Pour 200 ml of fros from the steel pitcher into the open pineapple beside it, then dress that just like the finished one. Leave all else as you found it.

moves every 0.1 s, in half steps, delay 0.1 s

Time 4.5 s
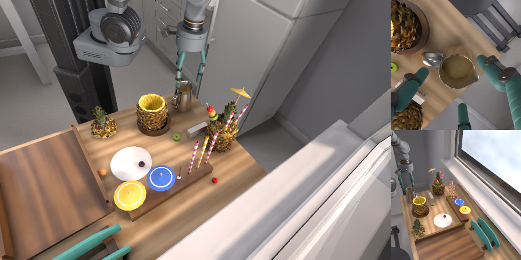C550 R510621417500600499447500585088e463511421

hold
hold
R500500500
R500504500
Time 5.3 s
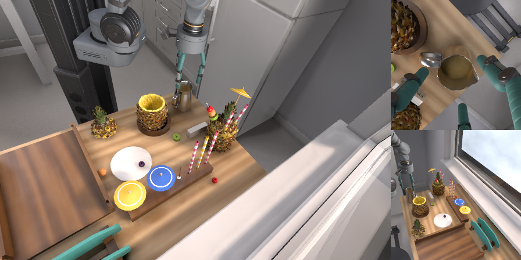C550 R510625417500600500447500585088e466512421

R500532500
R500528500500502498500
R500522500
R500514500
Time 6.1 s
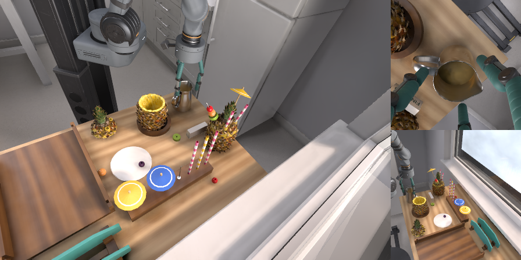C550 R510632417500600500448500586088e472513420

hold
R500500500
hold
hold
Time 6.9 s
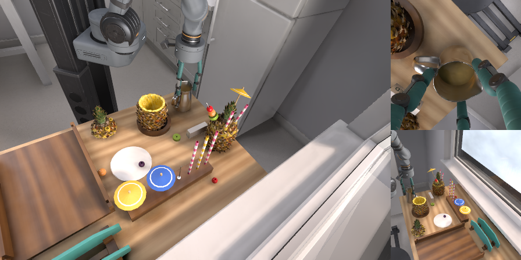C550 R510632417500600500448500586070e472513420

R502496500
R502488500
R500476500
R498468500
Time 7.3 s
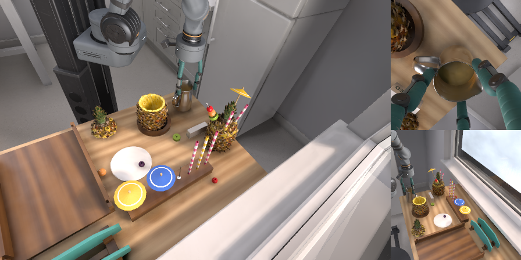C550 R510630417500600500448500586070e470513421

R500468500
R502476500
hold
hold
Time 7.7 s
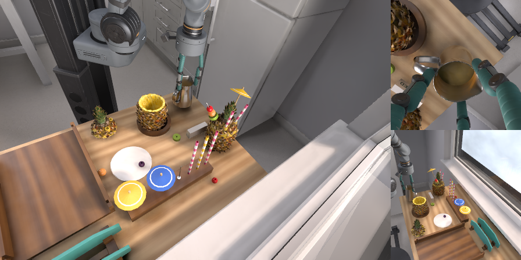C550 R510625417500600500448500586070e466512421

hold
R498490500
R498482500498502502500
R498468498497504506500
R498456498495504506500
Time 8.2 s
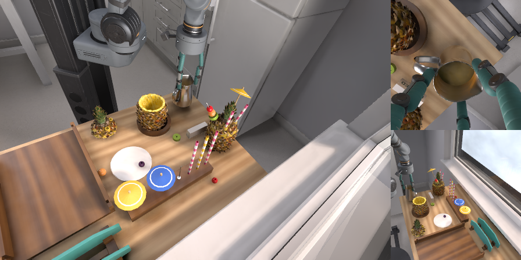C550 R509623417499600499449500586070e465512422

R498442496493506509500
R494428495489510511500
R493418493487510513500
R491416491487510515500
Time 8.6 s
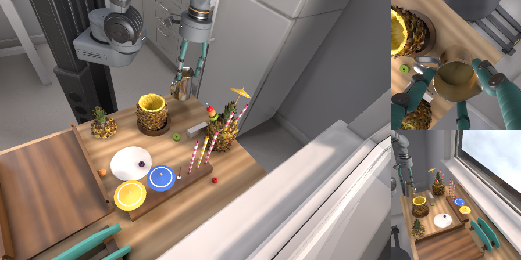C550 R508609416491599493454502589070e462511424

R485424485487512515500
R476434476485512513500
R465448463485510513500
R456462453485510515500
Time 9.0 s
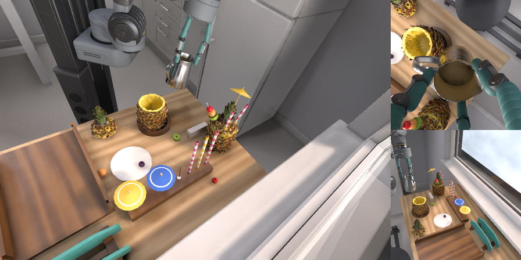C550 R504594412479596484461507592070e462511425

R447478442485512515500
R441490437483512515500
R434494431483510515500e482500481
R434498431483510513500
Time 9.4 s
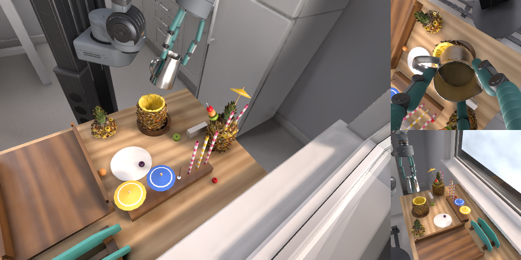C550 R492590399467591476468513594070e459511423

R436506435483510513500
R445512442483510515500
R454526452483510515500
R463538461481510514500
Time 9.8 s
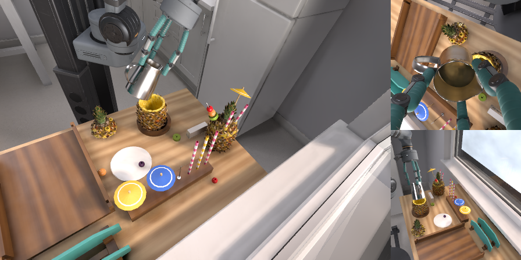C550 R480592385456584468473522594070e458511420

R469548470483508511500
R480550482485506511500
R489548491489506509500
R496542496491506507500
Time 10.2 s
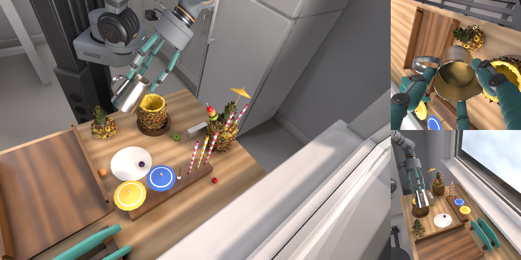C550 R474603379447576461477532592070e468513418

R496528498494504504500
R498516498496502502500
R498506500498500502500
hold
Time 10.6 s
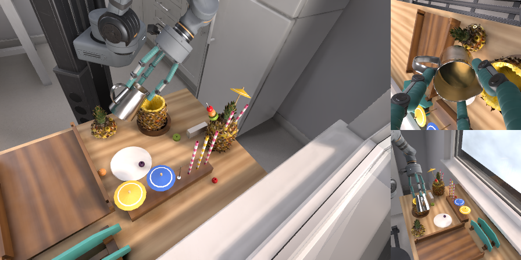C550 R473609378445573460479534591070e473514417

hold
hold
R500498500498500502500
hold
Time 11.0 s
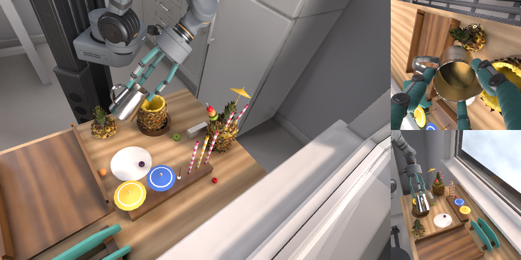C550 R473609379445573460478534591070e473514417

R500498502496500504500
R502500502495500506500
R504504504491500513500
R506506503489500517500
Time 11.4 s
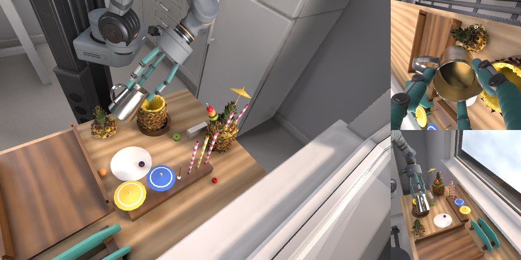C550 R473609379442570458477536590070e478516418

R506506503486500519500
R504506506484500519500
R506506505485498517500
R506502503489500515500
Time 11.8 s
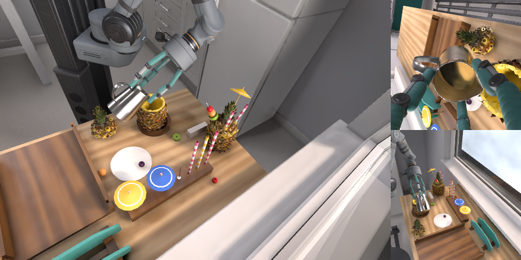C550 R474611380433556451472542586070e492522420

R504500502491500513500
R502500502491500511500
R502502504493500511500
R502500504493500511500
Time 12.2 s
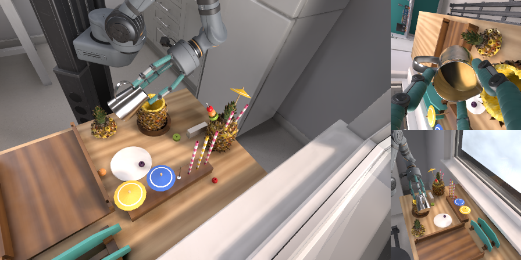C550 R475612380430548448468544584070e498525421

R502500502493500509500
R502500502493500509500
R502500504495500510500
R502500504493500511500
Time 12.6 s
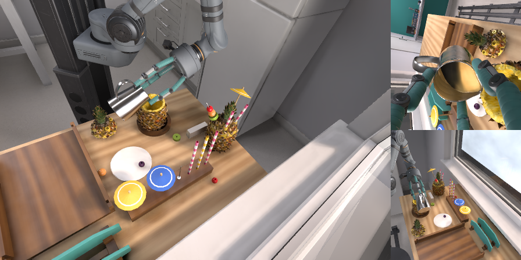C550 R476613380426541446466546582070e506530422

R502500504493498509500
R502500502493500509500
R502500502493500509500
R504500502495500508500
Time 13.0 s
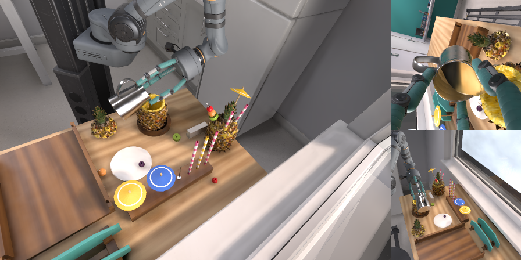C550 R477613381424534444463547580070e511535424

R502498504495500510500
R500498504493500511500
R502500502493498509500
R504500502493500509500
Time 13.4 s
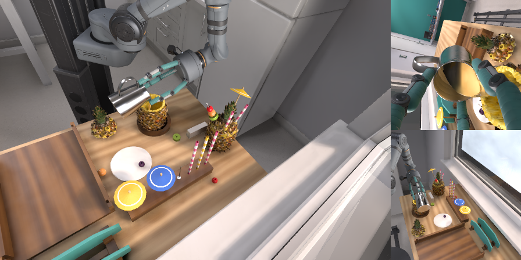C550 R477613381422528443460548578070e514538425

R504498504493500509500
R502498504493500511500
R502498502493500511500
R502498502493500509500
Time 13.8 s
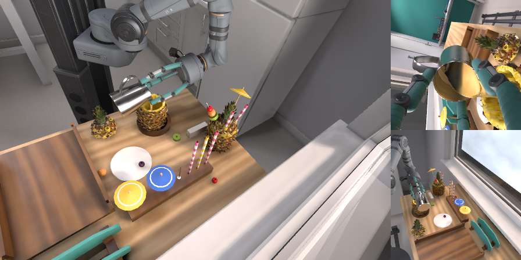C550 R478613382421519442457549576070e519544426

R502496502495500508500
R502496504495500508500
R502496504493500509500
R502498502493498509500
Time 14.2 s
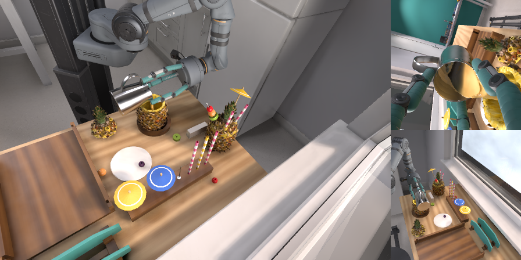C550 R479613382420513442454550574070e522548427

R502498502493500511500
R502498502493500511500
R504498502493500509500
R504498502495500508500
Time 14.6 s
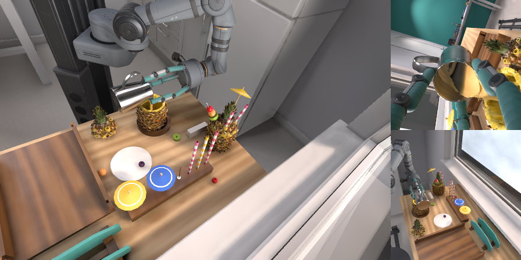C550 R479613383419504441451550571070e526553427

R502496504495500508500
R502496502493498509500
R502496502493500509500
R502496504493500509500
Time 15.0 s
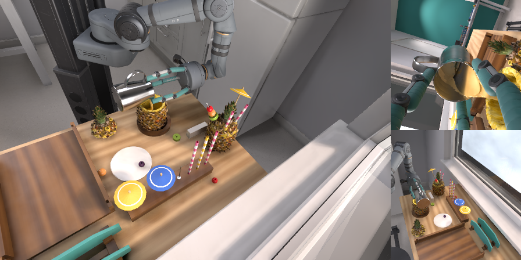C550 R480613383420497441448550569070e528557428

R502496502495500508500
R502494502495500508500
R502494502493500509500
R502496504493500511500
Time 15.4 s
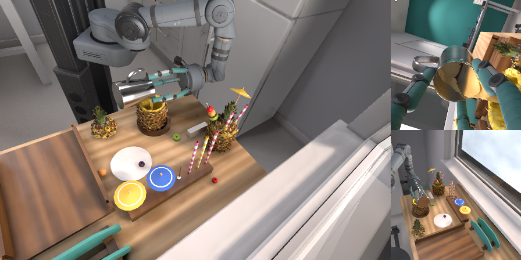C550 R480612384419492441446550568070e529560428

R502496504493500511500
R502496502493500509500
R502496502495500508500
R502496502495498508500
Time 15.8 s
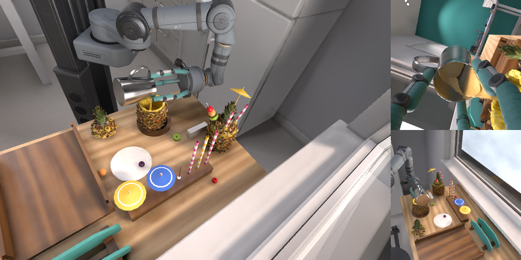C550 R481611384420483442442550565070e531565428

R502496502495498508500
R502496502495500506500
R502496500496500504500
R500498500
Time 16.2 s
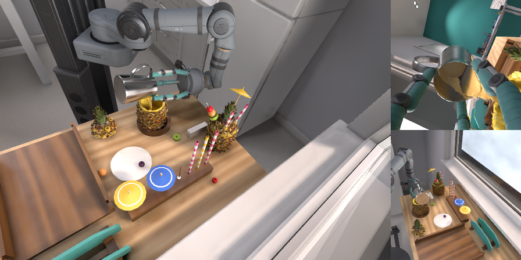C550 R482610385422477442439549563070e533569428

R498498502498500502500
hold
hold
hold
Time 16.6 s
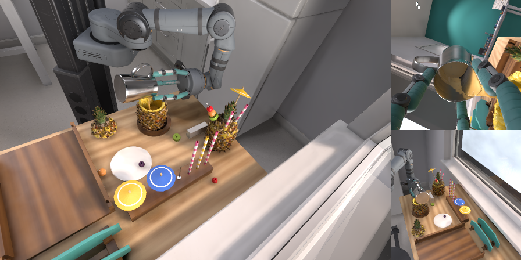C550 R482610385422476442439549562070e533570428

hold
hold
hold
hold
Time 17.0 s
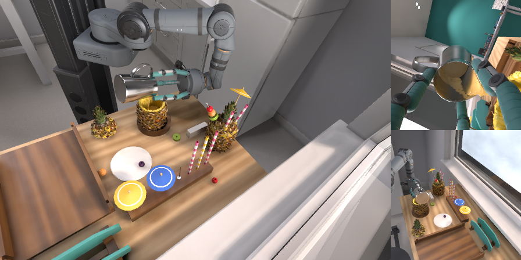C550 R482610385422476442439549563070e533569428

hold
hold
hold
hold
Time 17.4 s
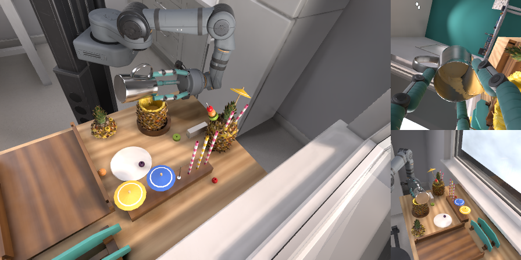C550 R482610385422476442439549563070e533569428

hold
hold
hold
hold
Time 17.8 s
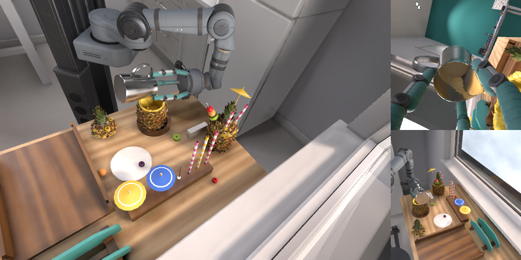C550 R482610385422476442439549563070e533570428

hold
hold
hold
hold
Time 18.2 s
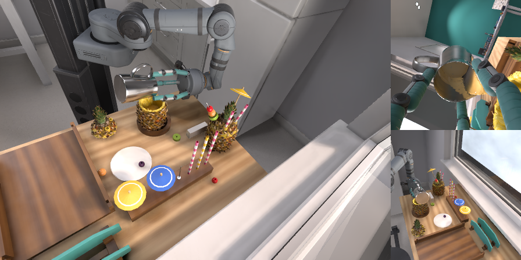C550 R482610385422476442439549563070e533570428

hold
hold
hold
hold
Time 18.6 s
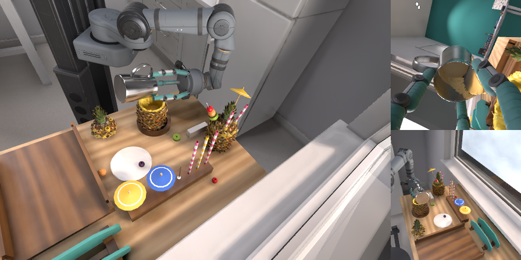C550 R482610385422476442439549563070e533570428

hold
hold
hold
R500500500500500500500
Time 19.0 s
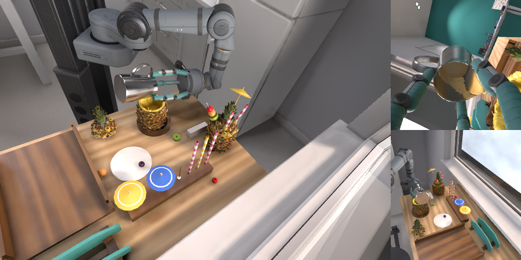C550 R482610385422476442439549563070e533570428

R498502498502500498500
R496504496507500491500
R494504497511500485500
R490506495514502479500
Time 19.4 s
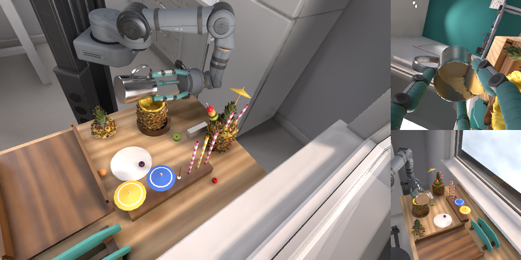C550 R481611384421483441441549565070e531564428

R489508493518502476500
R489508493520502472500
R490506495520500472500
R487502493520500472500
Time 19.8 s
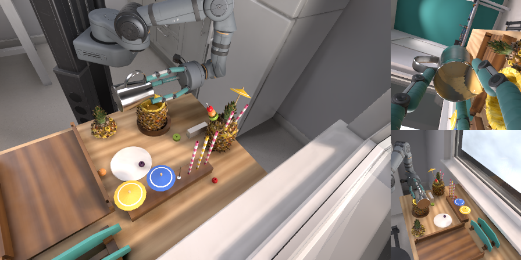C550 R479613383420507441452550572070e523548427

R487500493520500472500
R489498493518502474500
R491496493518502474500
R491492493520502474500
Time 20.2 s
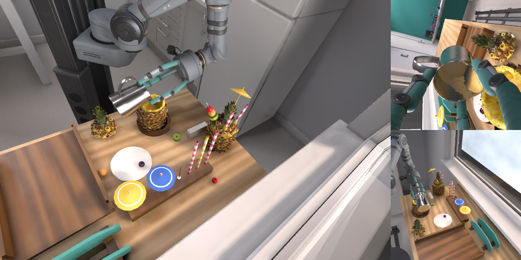C550 R477613381424533444462547579070e508532423

R489490493520500474500
R490492495516500477500
R494494495512500481500
R496494496509502487500
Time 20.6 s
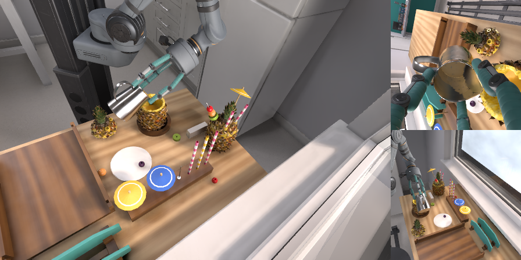C550 R475612380432554450470543585070e494522421

R498496498505502494500
R500498500504500498500
R500498500
hold
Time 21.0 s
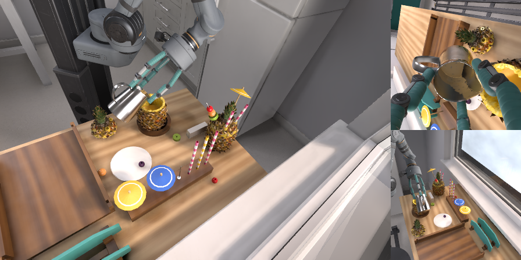C550 R474611379436562453474539588070e486518419

hold
hold
hold
hold
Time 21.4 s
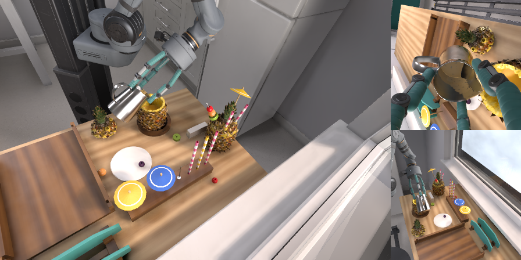C550 R474611379436561453474539588070e487518419

hold
R500490500502498498500
R500480502504498496500
R502466504507498493500
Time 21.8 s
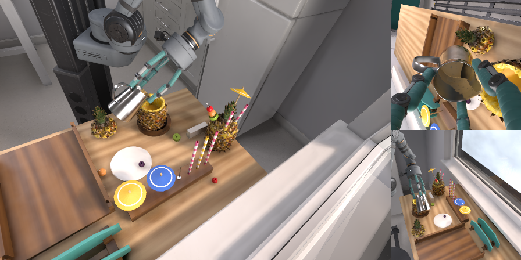C550 R474609379438563454473539588070e483517419

R509456507513496493500
R518452519517492491500e432480504
R529452530519492486500
R540460545521490484500
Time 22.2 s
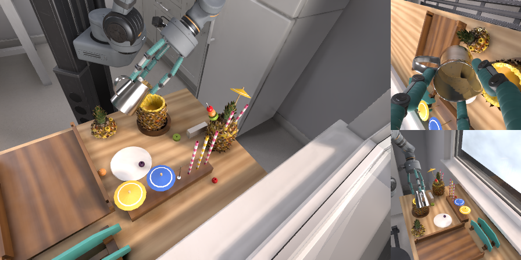C550 R477600382445573459472531591070e469512420

R555470558523490484500
R566482569521488484500
R570490575521488484500
R568494575523488482500
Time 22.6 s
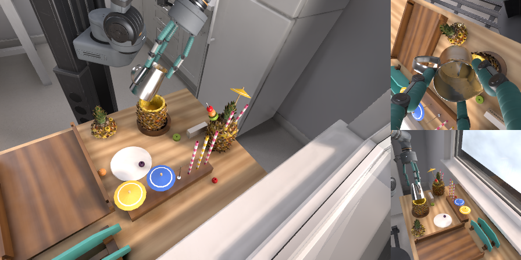C550 R489594395458585468468519593070e465511424

R566500571522488480500
R557516560522488480500
R546534548520488480500
R535556537520488480500
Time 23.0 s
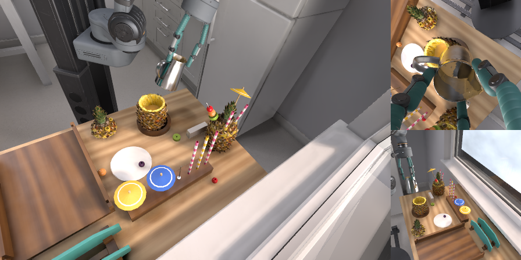C550 R503596410474594480461508592070e465511425

R526574528520488478500
R520588518518488478500
R513592513516488479500
R507586509515490483500
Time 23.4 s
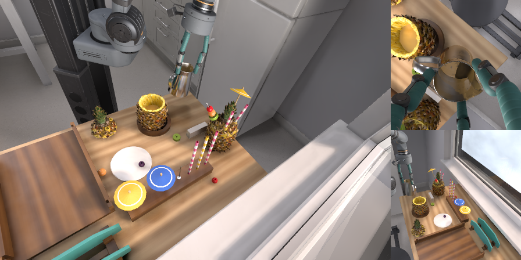C550 R508610415488599491454503589070e464511424

R505576508511494487500
R502560504507496491500
R502546502504496496500
R500530500502498498500
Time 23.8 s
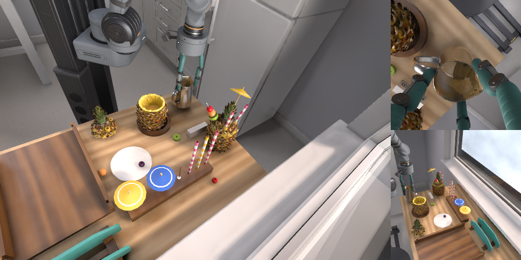C550 R510628417500600499448500586070e470513421

R498518500
R498510500e501506490
hold
hold
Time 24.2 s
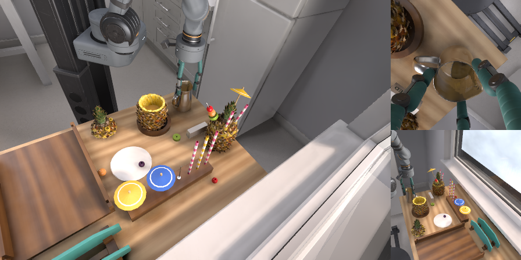C550 R510632417500600499448500585070e471514420

hold
hold
R500502500502500500518
hold
